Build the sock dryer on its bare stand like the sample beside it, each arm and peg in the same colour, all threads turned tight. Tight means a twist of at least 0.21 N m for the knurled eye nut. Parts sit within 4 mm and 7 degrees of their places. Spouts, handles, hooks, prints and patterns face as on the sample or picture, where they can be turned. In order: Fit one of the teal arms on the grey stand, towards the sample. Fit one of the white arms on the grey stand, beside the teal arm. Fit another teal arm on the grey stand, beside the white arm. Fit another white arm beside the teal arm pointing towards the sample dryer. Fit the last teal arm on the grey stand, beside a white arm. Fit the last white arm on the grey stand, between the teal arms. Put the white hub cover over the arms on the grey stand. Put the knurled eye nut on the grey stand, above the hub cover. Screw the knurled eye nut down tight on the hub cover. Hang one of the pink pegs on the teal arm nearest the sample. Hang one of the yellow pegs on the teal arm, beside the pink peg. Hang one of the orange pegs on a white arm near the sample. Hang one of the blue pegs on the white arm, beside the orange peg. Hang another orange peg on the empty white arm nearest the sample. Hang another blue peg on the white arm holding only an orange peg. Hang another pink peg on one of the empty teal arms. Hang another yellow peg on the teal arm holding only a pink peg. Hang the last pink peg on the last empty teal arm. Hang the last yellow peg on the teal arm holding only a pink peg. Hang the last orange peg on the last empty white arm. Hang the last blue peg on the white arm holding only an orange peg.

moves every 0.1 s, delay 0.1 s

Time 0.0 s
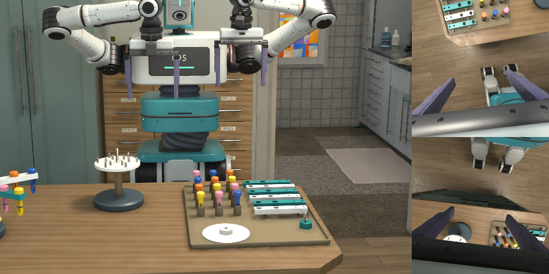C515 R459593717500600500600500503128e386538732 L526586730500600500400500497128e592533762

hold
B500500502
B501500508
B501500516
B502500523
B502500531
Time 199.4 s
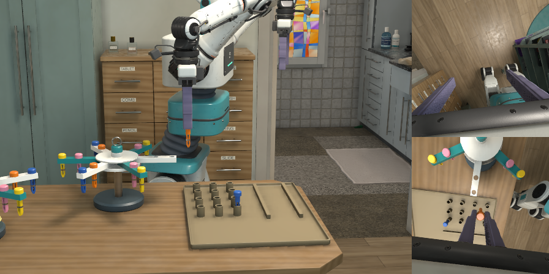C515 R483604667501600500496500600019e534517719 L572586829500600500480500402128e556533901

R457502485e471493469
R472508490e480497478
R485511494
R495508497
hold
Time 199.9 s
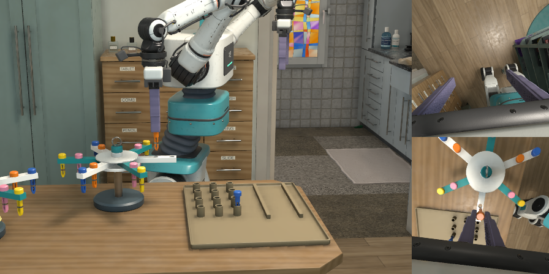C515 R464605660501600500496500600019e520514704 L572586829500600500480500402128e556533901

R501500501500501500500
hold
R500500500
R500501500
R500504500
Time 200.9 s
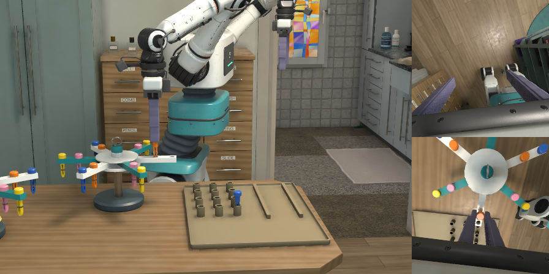C515 R464612660500600500497500600019e519515701 L572586829500600500480500402128e556533901

R500521500
R500518500
R500513500
R500508500500500500514
hold
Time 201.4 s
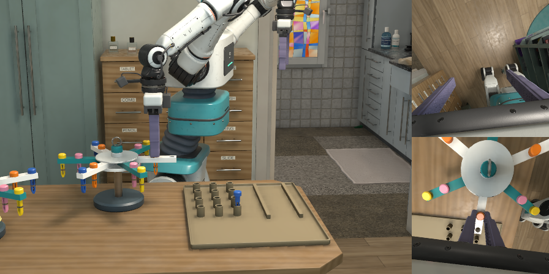C515 R464622660500600500497500600019e518517697 L572586829500600500480500402128e556533901

R500501500
R500500500
hold
hold
R500491500
R502483499e504495510
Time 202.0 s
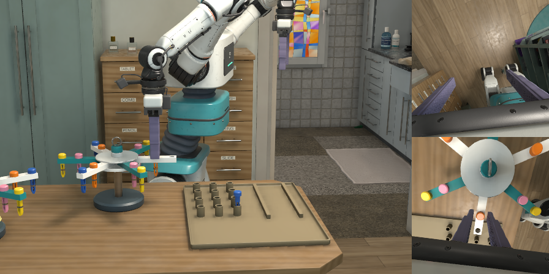C515 R464622660501600500497500600033e517517696 L572586829500600500480500402128e556533901

R511483495
R523488489
R537497481500499500500
R549506476
R554512475500498500500e523515505
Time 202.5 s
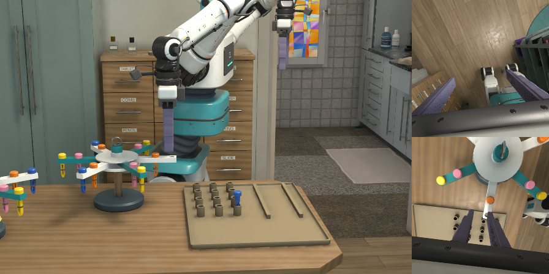C515 R476617654500600500496500600033e524518701 L572586829500600500480500402128e556533901

R554515474e520516503
R554518474e519519500
R553519474500499499500e517521497
R551520475499498499500e515521495
R545520478e512520494
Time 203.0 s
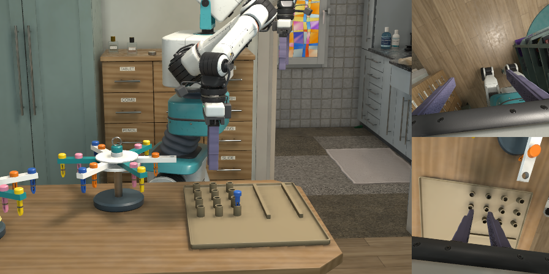C515 R505626640499600500494500600033e536528702 L572586829500600500480500402128e556533901

R534517483e508516494
R521512489
R510506494
hold
hold
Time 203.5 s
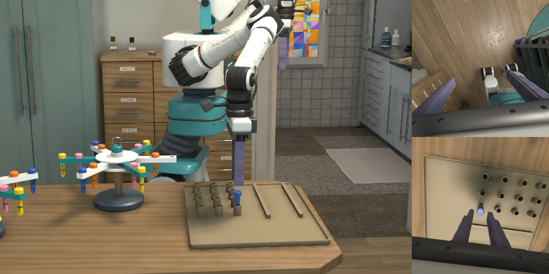C515 R519632634500600499493501600033e541536700 L572586829500600500480500402128e556533901

hold
R499507500
R499514500
R499517499
R500517499
